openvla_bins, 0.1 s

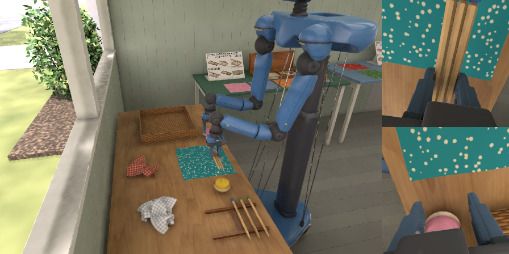R 122 22 1690, 1 88 48, -98 12 -18, 60. L 133 153 1433, 1 88 48, 98 -10 17, 31. Base. Camera 929, -2 -88 -48

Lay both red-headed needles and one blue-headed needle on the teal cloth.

128 128 128 128 128 128 163 127 124 139 128 128 128 78 128 128 128
